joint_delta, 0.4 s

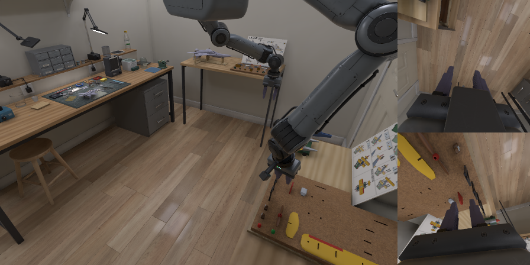R joints 11 70 -123 96 48 -21 71, 62 -434 955, 41 5 -91, -17 98 -2, 28. L joints 34 -4 -32 42 -42 -69 -79, 516 29 990, 0 0 -100, -53 85 0, 48. Torso joints 757. Base. Camera -541 -738 1534, 48 68 -55, 82 -57 1

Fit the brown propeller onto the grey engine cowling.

R382420513239565667525500 L501500499499501501499500 B500500500
